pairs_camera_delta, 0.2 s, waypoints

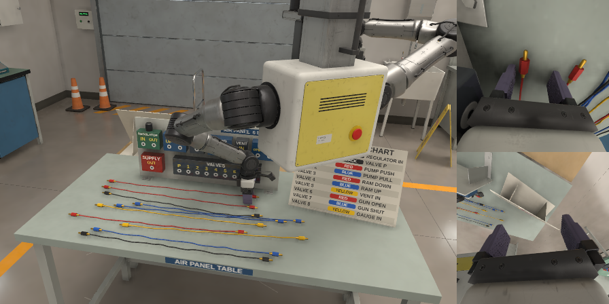R 492 -326 1430, -3 90 43, 91 -16 39, 94. L 87 194 1504, 4 91 42, -16 42 -89, 58. Base. Camera 828, 3 -90 -43

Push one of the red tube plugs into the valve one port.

R: position x=+0 y=+0 z=+0 | L: position x=+0 y=+2 z=+0 rotation rx=+0.1 ry=+0.2 rz=-0.5 grip=-40 | base forward=+0 left=+0 turn_left=+0.0
